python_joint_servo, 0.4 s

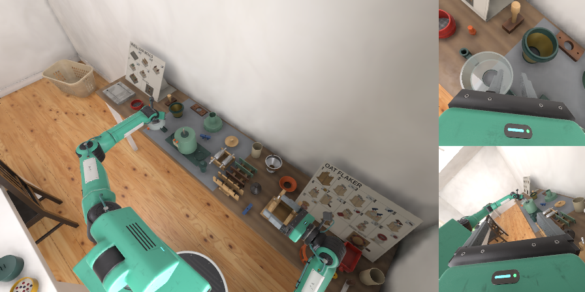R joints 29 29 9 124 -72 80 0, 476 -191 396, 17 98 -7, 89 -19 -42, 110. L joints 60 68 -68 67 -121 47 36, 701 716 88, 56 31 -77, 48 -88 -1, 38. Torso joints 627. Base. Camera 132 -212 1158, 46 36 -81, 60 -80 -1
right.servo_j([0.507, 0.507, 0.155, 2.170, -1.254, 1.396, 0.005])
right.gripper.move(0.110)
left.servo_j([1.055, 1.189, -1.180, 1.170, -2.108, 0.812, 0.637])
left.gripper.move(0.038)
torso.move(0.627)
base.move(0.000, 0.000, 0.000)

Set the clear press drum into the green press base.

left.servo_j([1.011, 1.140, -1.186, 1.098, -2.119, 0.745, 0.643])
